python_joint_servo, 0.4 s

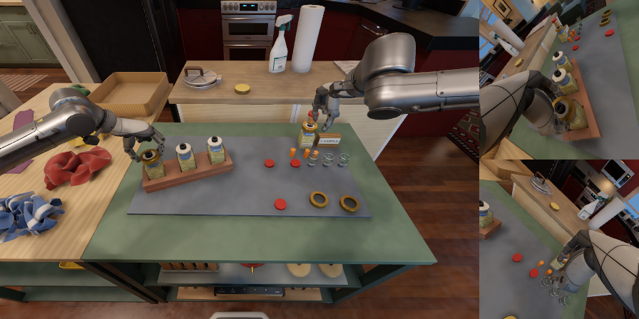R joints 96 79 -96 127 62 -54 71, 625 -237 256, 0 0 -100, 98 20 0, 22, tips 14 24 134, 17 77 135, 7 47 80, -11 43 71. L joints 38 71 -34 118 84 -62 -6, 597 295 146, 0 1 -100, -59 81 0, 50, tips 13 -16 134, 26 -82 135, 6 -82 135, -11 -45 62. Torso joints 680. Base. Head 0 46. Camera 135 0 600, 70 0 -72, 0 -100 0
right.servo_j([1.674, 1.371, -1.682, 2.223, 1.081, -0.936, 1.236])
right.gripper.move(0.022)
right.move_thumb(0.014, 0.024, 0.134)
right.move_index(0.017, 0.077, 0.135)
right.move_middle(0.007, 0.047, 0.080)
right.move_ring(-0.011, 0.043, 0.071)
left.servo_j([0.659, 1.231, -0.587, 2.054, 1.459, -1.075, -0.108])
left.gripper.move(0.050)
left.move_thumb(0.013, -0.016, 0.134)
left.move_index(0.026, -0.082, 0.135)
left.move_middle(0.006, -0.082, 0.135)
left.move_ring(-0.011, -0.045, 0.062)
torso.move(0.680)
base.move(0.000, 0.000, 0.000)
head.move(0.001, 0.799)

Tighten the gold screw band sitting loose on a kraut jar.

right.servo_j([1.675, 1.372, -1.681, 2.224, 1.082, -0.937, 1.236])
right.move_thumb(0.014, 0.025, 0.134)
right.move_index(0.016, 0.076, 0.135)
right.move_ring(-0.011, 0.044, 0.071)
left.servo_j([0.835, 1.100, -0.604, 1.737, 1.910, -1.466, -1.006])
left.gripper.move(0.036)
left.move_thumb(0.014, -0.035, 0.131)
left.move_index(0.025, -0.071, 0.133)
left.move_middle(0.006, -0.072, 0.132)
left.move_ring(-0.011, -0.047, 0.060)
